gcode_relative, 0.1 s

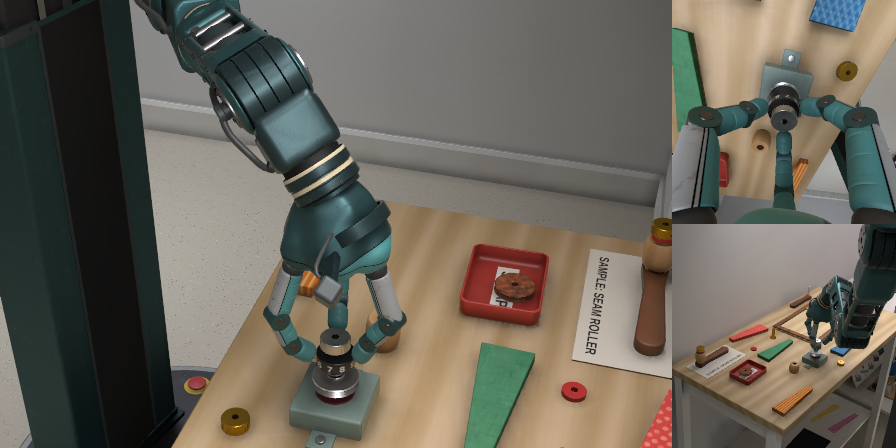R 484 -277 89, 0 0 -100, -100 6 0, 38, tips 0 -27 152, 24 14 152, -23 13 152. Base. Camera 853 -910 707, -42 72 -56, 86 50 0

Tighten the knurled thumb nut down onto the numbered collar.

G91 G1 X0.1 Y0.1 Z0.4 A-0.2 B0.2 C12.0 S39.0
